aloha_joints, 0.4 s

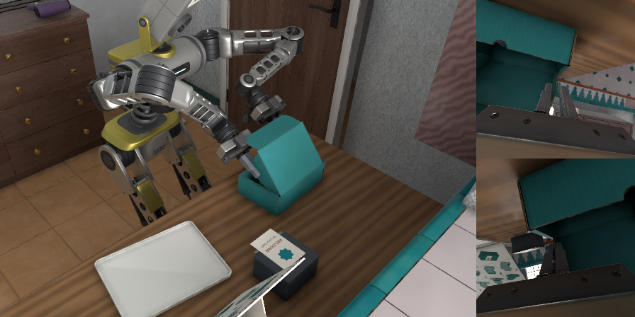R joints 121 12 -132 123 -140 78 137, 489 -76 103, 87 -9 -49, 14 99 6, 2. L joints 95 47 -106 139 -160 84 100, 460 132 121, 88 -5 -47, 5 100 -2, 16. Torso joints 330. Base. Camera 1043 -920 928, -47 64 -61, 79 61 3
[1.656, 0.816, -1.852, 2.419, -2.789, 1.460, 1.752, 0.15, 2.104, 0.206, -2.302, 2.154, -2.436, 1.360, 2.394, 0.02, 0.330, 0.000, 0.000, 0.000]

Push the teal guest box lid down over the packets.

[1.798, 1.071, -1.765, 2.389, -2.300, 1.155, 1.515, 0.15, 2.100, 0.202, -2.303, 2.151, -2.438, 1.365, 2.398, 0.00, 0.330, 0.000, 0.000, 0.000]
